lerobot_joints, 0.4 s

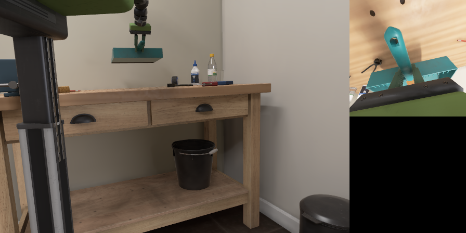R joints -87 198 13 -63 -26, 38 851 1223, -17 46 -87, -94 -34 1, 26. Torso joints 952. Camera 290 -577 1031, -4 99 -14, 100 4 -4
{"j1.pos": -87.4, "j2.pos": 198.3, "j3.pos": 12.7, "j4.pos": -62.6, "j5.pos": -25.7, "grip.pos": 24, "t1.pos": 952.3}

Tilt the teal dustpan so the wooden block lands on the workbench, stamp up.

{"j1.pos": -87.9, "j2.pos": 192.8, "j3.pos": 5.1, "j4.pos": -75.1, "j5.pos": -19.6, "grip.pos": 0, "t1.pos": 953.4}
